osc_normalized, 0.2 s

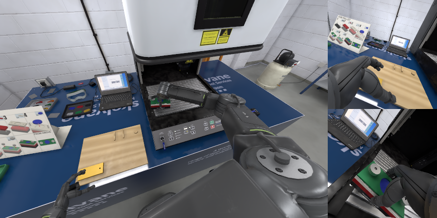R 622 -249 205, 0 0 -100, 96 -27 0, 51, tips 16 8 105, 17 72 105, 3 72 105, -11 71 102, -24 75 92. L 361 221 163, 34 -74 -58, -91 -42 0, 74, tips 12 4 104, 20 -83 105, 5 -83 105, -8 -34 55, -18 -32 50. Base. Head -26 47. Camera 128 -36 722, 61 -30 -73, -44 -90 0

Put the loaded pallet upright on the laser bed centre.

[0.000, 0.000, 0.000, 0.000, 0.000, 0.000, 0.09, 0.000, 0.000, 0.000, 0.000, 0.000, 0.000, 0.000, 0.000, 0.000, 0.000, 0.000, 0.000, 0.000, 0.000, 0.000, 0.000, 0.000, 0.000, 0.000, 0.000, 0.000, -0.84, 0.000, 0.000, 0.000, 0.000, 0.000, 0.000, 0.000, 0.000, 0.000, 0.000, 0.000, 0.000, 0.000, 0.000, 0.000, -0.004, -0.027, 0.003, 0.000, 0.000]
